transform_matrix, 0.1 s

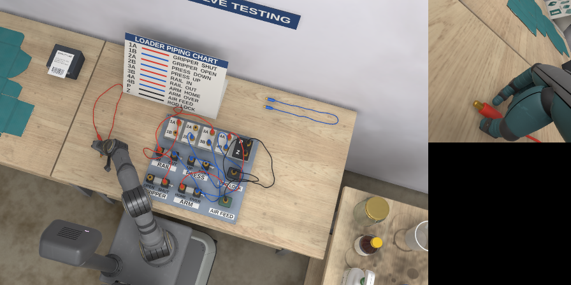R 358 353 7, -1 0 -100, 22 97 0, 13, tips 13 22 104, 13 57 106, 6 37 60. Base. Camera -35 -222 1957, 28 7 -96, 30 -95 2
matrix: -0.975 0.223 -0.005 0.358 0.222 0.975 0.003 0.353 0.006 0.002 -1.000 0.007; gripper: 0.013; thumb: 0.013 0.022 0.104; index: 0.013 0.057 0.106; middle: 0.006 0.037 0.060
base: 0.000 0.000 0.000

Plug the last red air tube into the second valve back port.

matrix: -0.975 0.222 -0.005 0.358 0.222 0.975 0.003 0.354 0.006 0.002 -1.000 0.021; thumb: 0.013 0.021 0.104; middle: 0.006 0.037 0.062
